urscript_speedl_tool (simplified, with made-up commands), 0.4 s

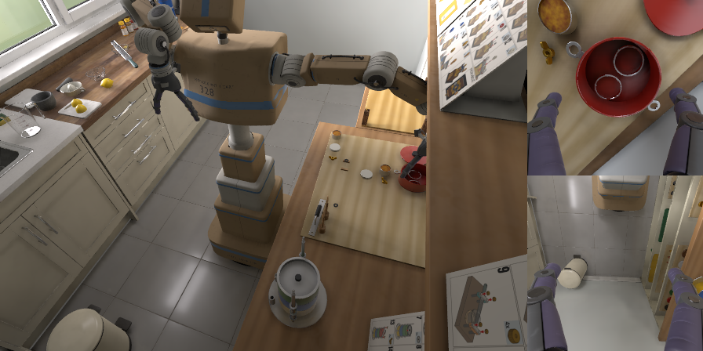R -326 564 803, 0 100 0, 94 0 -34, 126, tips 0 -74 146, 0 74 147. L 541 868 781, 0 100 0, 94 0 34, 126, tips 0 74 146, 0 -74 147. Base. Camera 957, -5 74 67, 100 7 0

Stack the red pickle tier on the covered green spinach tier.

right: speedl(in_tool([-0.011, -0.002, 0.003, 0.00, 0.01, 0.00]), a=5)
right: rq_move(0)
right: set_thumb([0.000, 0.000, 0.000])
right: set_index([0.000, 0.000, 0.000])
left: speedl(in_tool([-0.006, -0.007, 0.000, 0.00, 0.00, 0.00]), a=5)
left: rq_move(0)
left: set_thumb([0.000, 0.000, 0.000])
left: set_index([0.000, 0.000, 0.000])
set_base([-0.019, 0.003, 0.001])
